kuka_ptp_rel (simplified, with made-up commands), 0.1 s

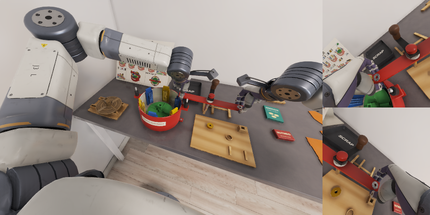R joints 93 53 -82 117 64 -82 64, 546 -188 137, 0 0 -100, 100 1 0, 30, tips 15 25 124, 23 70 125, 6 70 125, -10 43 55, -22 42 51. L joints 117 30 -110 112 72 -71 87, 545 68 137, 0 0 -100, -100 -1 0, 30, tips 15 -25 124, 23 -70 125, 6 -70 125, -10 -40 60, -21 -40 55. Torso joints 626. Base. Camera 126 27 478, 64 23 -73, 34 -94 0

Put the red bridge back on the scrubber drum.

R: GRIP(15.5)
L: GRIP(15.6)
L: SET_ring({ring_x 0.0, ring_y -1.0, ring_z -1.4})
L: SET_little({little_x 0.0, little_y -0.5, little_z -1.2})
